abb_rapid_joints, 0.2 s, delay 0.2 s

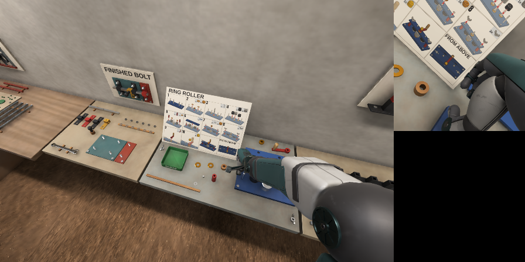R joints -64 36 110 -6 9, 299 530 82, -6 8 -99, 55 83 3, 20, tips 16 22 107, 17 72 107, 6 43 74. Torso joints 625. Base. Head 66 49. Camera -28 244 773, 27 60 -76, 91 -41 0
MoveAbsJ [-63.7,36.3,110.3,-6.0,9.0], vmax, fine, tool0;
g_MoveTo 20.4;
Set_thumb [16.3,22.3,106.8];
Set_index [16.7,72.0,107.3];
Set_middle [6.5,43.5,74.4];
Set_torso [624.7];
Set_base [0.0,0.0,0.0];
Set_head [65.9,49.0];

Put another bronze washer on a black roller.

MoveAbsJ [-72.3,44.6,100.5,-5.2,9.4], vmax, fine, tool0;
Set_thumb [16.2,22.1,106.8];
Set_index [16.2,72.0,107.2];
Set_middle [5.7,43.4,74.0];
Set_base [0.3,0.0,0.0];
Set_head [65.7,49.0];
